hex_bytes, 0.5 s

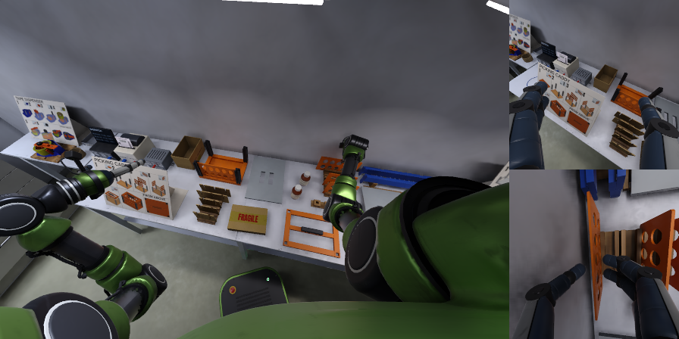R 517 753 629, 23 96 12, -17 17 -97, 25, tips 0 -21 146, 12 21 146, -12 20 146. L -442 433 321, -21 54 82, 97 0 24, 126, tips 0 75 145, 12 -74 147, -12 -74 147. Base. Camera 922, 0 81 58, 100 0 0

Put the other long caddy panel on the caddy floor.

79C7F7997818818820F0480085B8008007AD8018007A2801800800800800800800000800800800800800800800800800800800800
